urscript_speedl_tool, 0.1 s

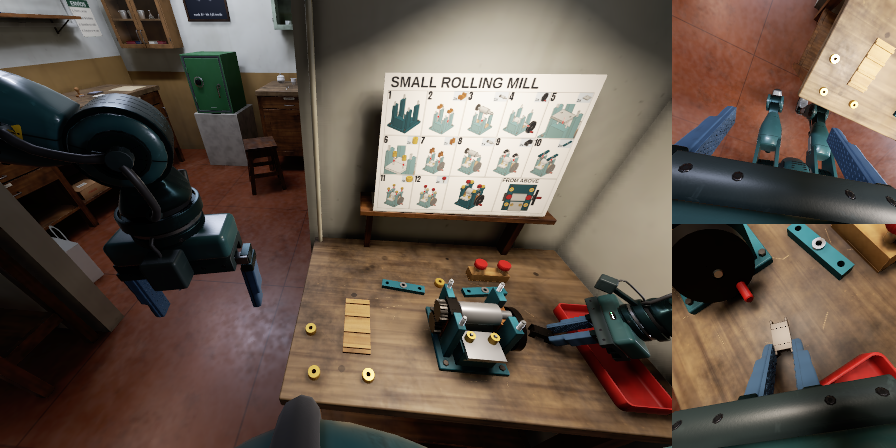R 476 522 281, -51 82 26, 45 0 89, 21. L -165 279 197, 0 100 -1, 99 0 12, 110. Base. Camera 549, 0 61 79, 100 0 0

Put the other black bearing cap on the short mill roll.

speedl(in_tool([0.087, -0.003, -0.113, 0.21, -0.01, -0.28]), a=5) # right
rq_move(254) # right
speedl(in_tool([0.000, 0.000, 0.000, 0.00, 0.00, 0.00]), a=5) # left
rq_move(0) # left
set_base([0.000, 0.000, 0.00])
